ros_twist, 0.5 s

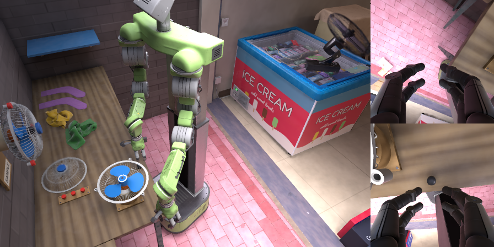R 271 14 100, -1 0 -100, -41 -91 1, 40, tips 18 -28 147, 18 28 147, -18 28 147, -18 -28 147. L 410 423 125, 0 -1 -100, 13 -99 0, 30, tips 18 23 147, 18 -23 147, -18 -23 146, -18 23 147. Base. Camera 717 860 1196, -51 -53 -68, -72 69 0

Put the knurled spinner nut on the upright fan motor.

right_twist: {linear: {x: -0.005, y: 0.006, z: -0.119}, angular: {x: 0.01, y: -0.01, z: 0.01}}
right_gripper: {position: 0.040}
right_thumb: {thumb_x: 0.000, thumb_y: 0.000, thumb_z: 0.000}
right_index: {index_x: 0.000, index_y: 0.000, index_z: 0.000}
right_middle: {middle_x: 0.000, middle_y: 0.000, middle_z: 0.000}
right_ring: {ring_x: 0.000, ring_y: 0.000, ring_z: 0.000}
left_twist: {linear: {x: 0.000, y: 0.000, z: 0.000}, angular: {x: 0.00, y: 0.00, z: 0.00}}
left_gripper: {position: 0.030}
left_thumb: {thumb_x: 0.000, thumb_y: 0.000, thumb_z: 0.000}
left_index: {index_x: 0.000, index_y: 0.000, index_z: 0.000}
left_middle: {middle_x: 0.000, middle_y: 0.000, middle_z: 0.000}
left_ring: {ring_x: 0.000, ring_y: 0.000, ring_z: 0.000}
cmd_vel: {linear: {x: 0.000, y: 0.000}, angular: {z: 0.000}}
